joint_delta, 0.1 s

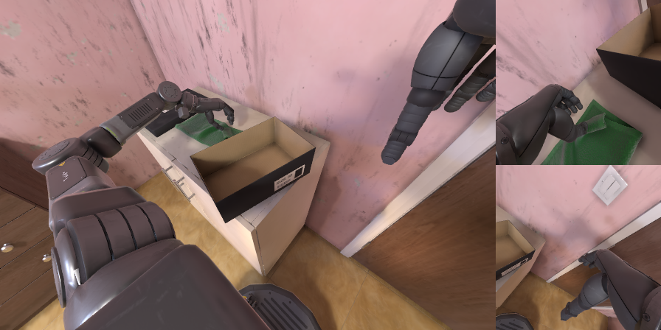R joints 141 11 -79 104 -83 100 -86, 366 52 343, 0 0 -100, 100 0 0, 96, tips 15 -12 123, 21 106 124, 4 106 125, -13 107 122, -28 104 102. L joints -28 77 40 86 117 -51 -46, 458 550 63, 23 -16 -96, -90 34 -27, 27, tips 15 -27 124, 21 -69 125, 4 -69 125, -13 -70 122, -28 -72 109. Torso joints 185. Camera 131 61 483, 41 50 -76, 68 -72 -11

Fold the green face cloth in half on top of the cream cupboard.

L521439516515524460402499t500500500i500500501m500500501r500501500l500501500
